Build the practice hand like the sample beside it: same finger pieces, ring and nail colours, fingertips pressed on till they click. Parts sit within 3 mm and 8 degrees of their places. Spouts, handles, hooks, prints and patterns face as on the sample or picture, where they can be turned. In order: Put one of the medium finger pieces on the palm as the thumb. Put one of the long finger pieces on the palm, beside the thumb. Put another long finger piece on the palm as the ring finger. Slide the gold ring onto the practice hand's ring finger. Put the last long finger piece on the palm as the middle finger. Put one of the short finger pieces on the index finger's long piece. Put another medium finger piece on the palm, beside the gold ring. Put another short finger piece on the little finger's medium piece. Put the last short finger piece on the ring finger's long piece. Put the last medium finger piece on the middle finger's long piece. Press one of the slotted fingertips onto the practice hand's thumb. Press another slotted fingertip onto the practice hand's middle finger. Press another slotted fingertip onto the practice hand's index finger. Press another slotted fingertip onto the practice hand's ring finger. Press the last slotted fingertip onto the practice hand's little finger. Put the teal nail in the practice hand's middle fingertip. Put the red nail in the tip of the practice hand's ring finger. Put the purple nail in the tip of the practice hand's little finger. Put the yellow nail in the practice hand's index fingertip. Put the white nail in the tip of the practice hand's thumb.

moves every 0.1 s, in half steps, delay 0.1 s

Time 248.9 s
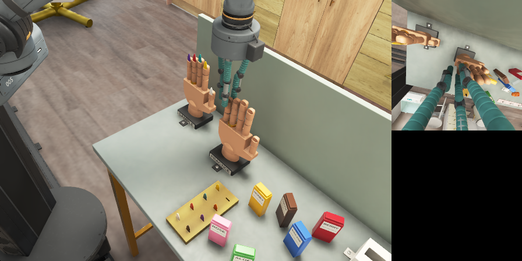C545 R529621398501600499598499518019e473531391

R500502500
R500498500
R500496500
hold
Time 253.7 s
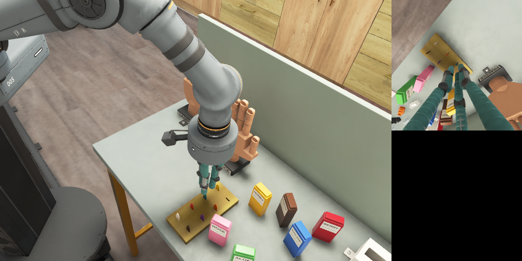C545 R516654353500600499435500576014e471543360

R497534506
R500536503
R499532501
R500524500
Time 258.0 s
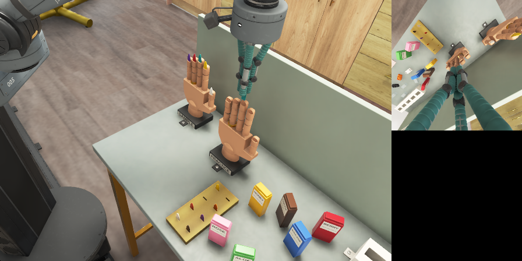C545 R536606387500600499435501576003e477534386

R500510500
R501510501
R503510503
R504510502
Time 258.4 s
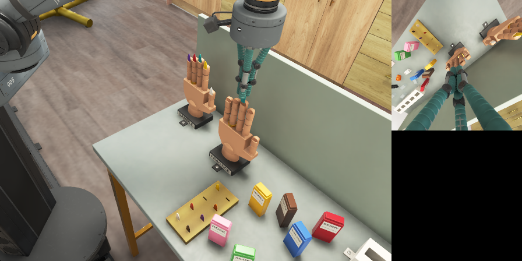C545 R536608387500600499435501576003e477534386

R504510502
R501510501
R500510500
R500510500
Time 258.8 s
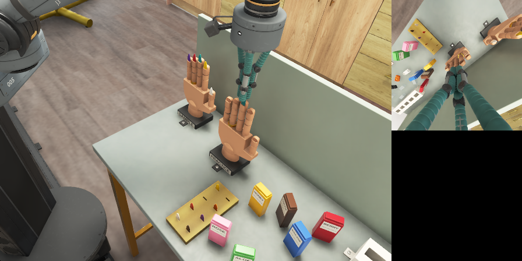C545 R536610387500600499435501576003e477535386

R500512500
R500512500
hold
hold
R501512501
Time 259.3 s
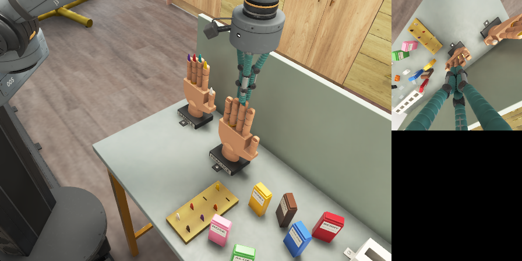C545 R536611387501600499435501576003e477535386

hold
R501514501
hold
hold
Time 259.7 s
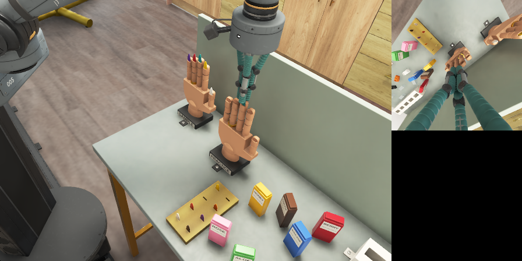C545 R536611387500600499435501576003e477535386

R501510501501500501510
R501506501501500501507
R501504501
R500496500
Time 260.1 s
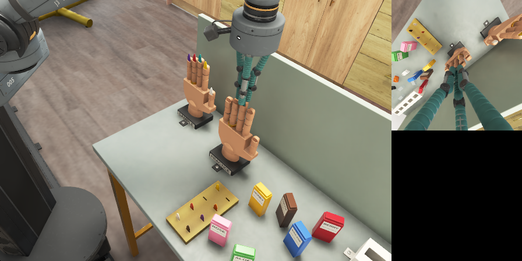C545 R536612387500600499435500576012e477536386

hold
hold
hold
hold
R500484500
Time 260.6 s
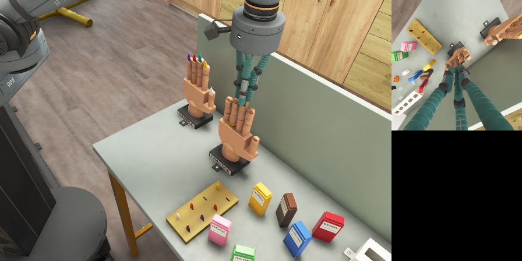C545 R536611387500600499435500576013e477535386

R497470497
R488468481
R476478462
R463502445
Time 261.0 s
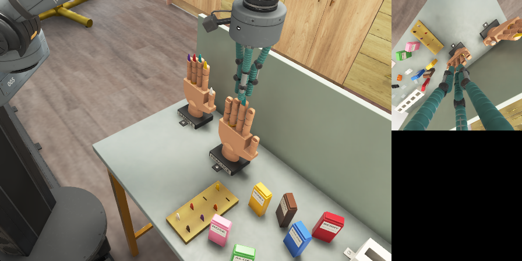C545 R535606384500600499435501576013e476533385

R456530434e461476446
R455554433
R457568436
R459576440
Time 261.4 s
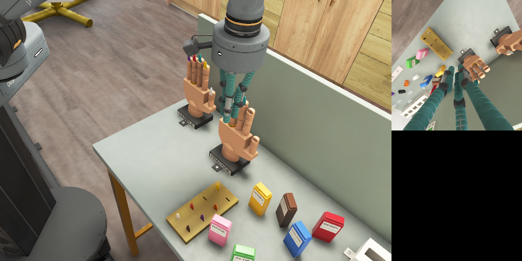C545 R525614370500600499435501576013e468528375

R460578445
R460580442
R461578443
R465574448
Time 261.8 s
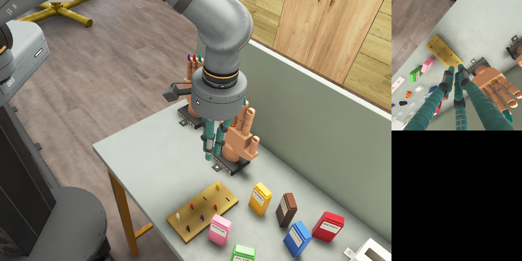C545 R516631358500600500435500576013e465529365

R468566453
R475556464
R481544474
R487538480
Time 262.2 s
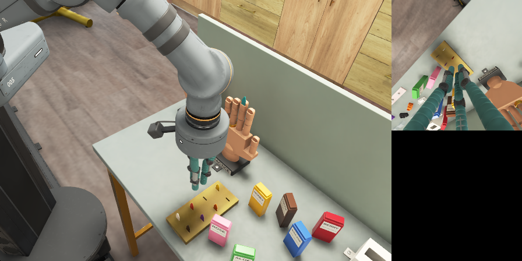C545 R510645349500600500435500576013e464534358

R489536483
R493532490
R497524497
R500512500
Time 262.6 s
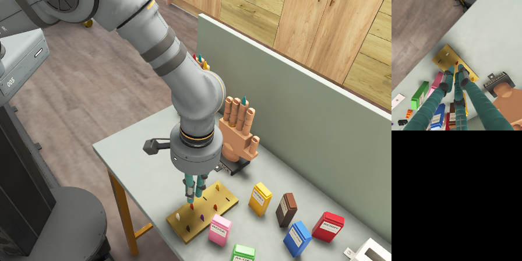C545 R508653346500600500435500576013e465539355

hold
hold
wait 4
R498514504
R495526507
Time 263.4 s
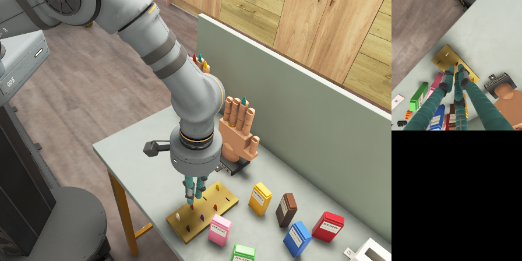C545 R508654346500600500435500576013e466539355

R497534506
R499536501
R500532500
R500524500e503520497
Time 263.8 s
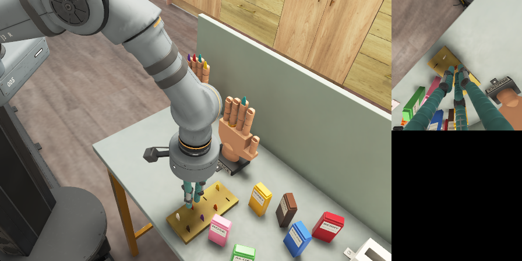C545 R507660347500600500435500576013e468544355

R500512500e499510499
Re499504499
hold
R500500500500500500487
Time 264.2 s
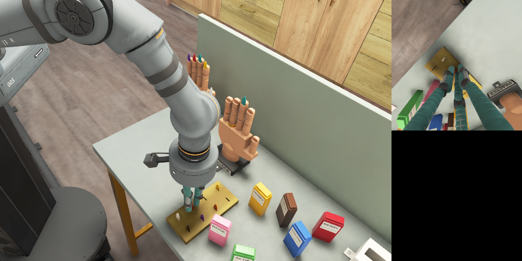C545 R507664347500600500435500576013e468546354

hold
hold
hold
hold
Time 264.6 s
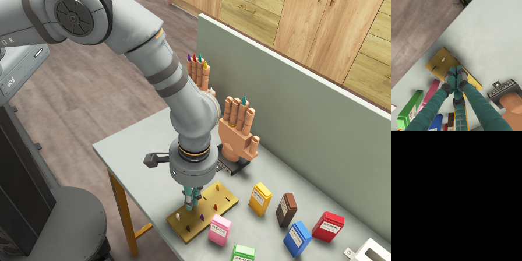C545 R507664347500600500435500576004e468546354

hold
hold
hold
R500484500
R501468501
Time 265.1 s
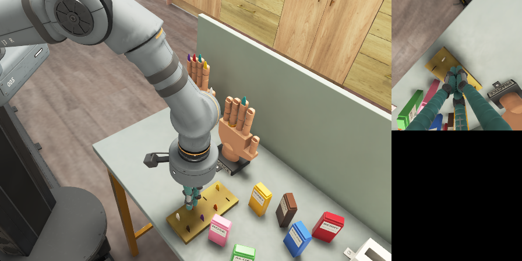C545 R507664347500600500435500576003e468546354

R508452514
R516440529
R525428545499500501500
R529422555
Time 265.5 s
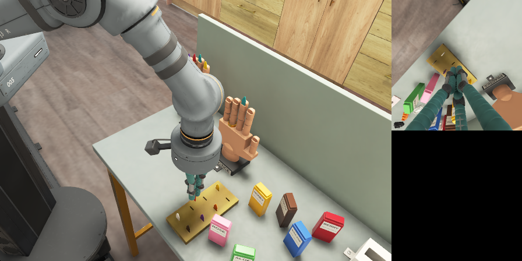C545 R509654350500600500435500576003e466540357

R533422559
R534422561
R533422559
R534422561
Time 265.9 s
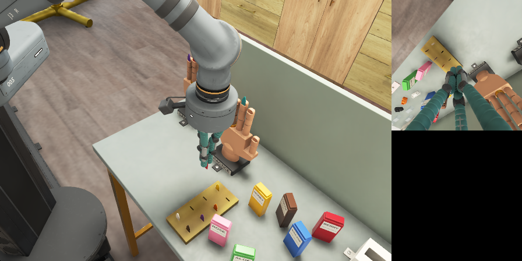C545 R516637362500600499435501576003e466531366

R534424561
R534424561
R534424561
R533428559
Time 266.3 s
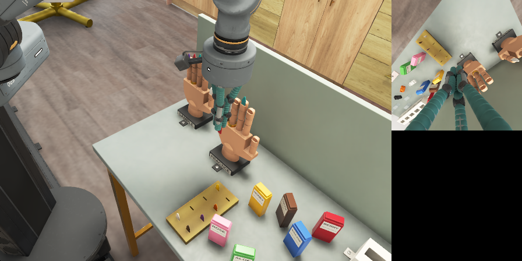C545 R523619376500600499435501576003e467527376

R530440554
R526456546
R523480536
R517500528
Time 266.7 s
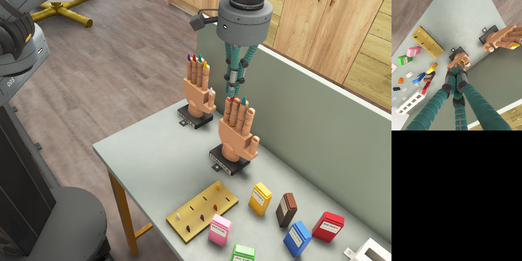C545 R530606387500600499435501576003e471527385

R511514515
R504520504
R500514500
hold
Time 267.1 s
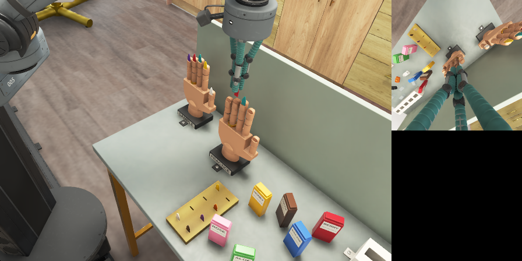C545 R532608392499600499435501576003e474530388

hold
hold
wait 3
R500502500
R500506500
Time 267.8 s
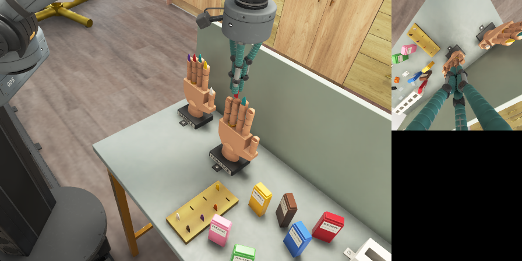C545 R532608391500600499435501576003e473530388

R500510500
R500510500
R500510500
R501510501
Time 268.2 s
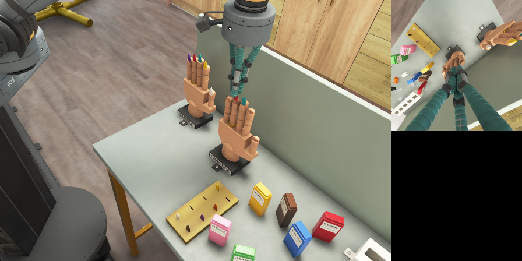C545 R532610391500600499435501576003e474531388

R504510502
R503510503
R501510501
R500510500
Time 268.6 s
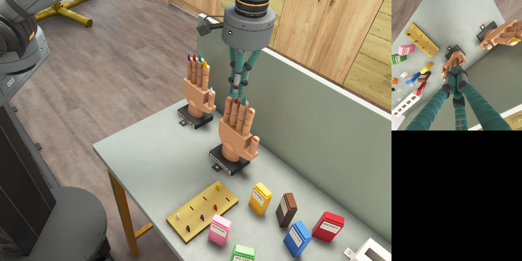C545 R532612392500600499435501576003e474531388

R500510500
R500512500
hold
hold
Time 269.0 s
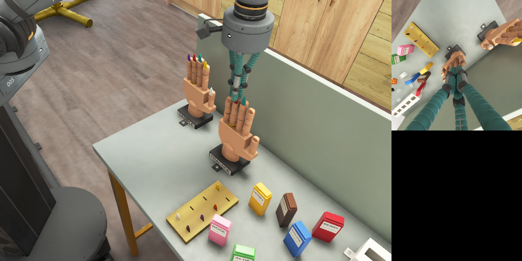C545 R532614391500600499435501576003e474532388

hold
R500502500500500500510
R501500501500500500507
hold
hold
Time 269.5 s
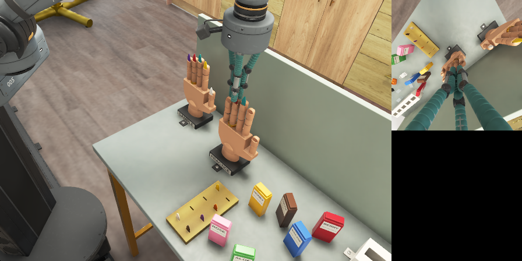C545 R532614392500600499435501576008e474532388

hold
R499482499
R499468499
R498460491
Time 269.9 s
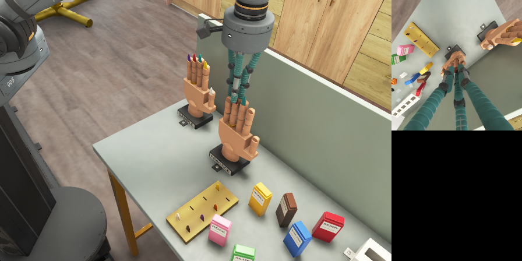C545 R533612391500600499435501576013e474531388

R492464480
R483480455
R476506432e479490451
R474532421
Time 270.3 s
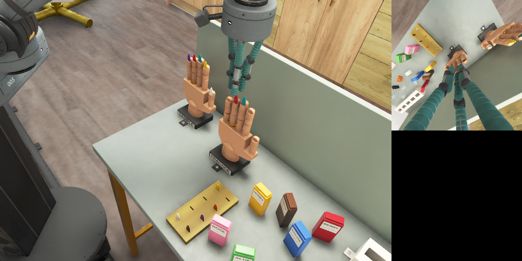C545 R531606387500600499435501576013e472528385

R474552418
R475564425
R477568431
R476570430
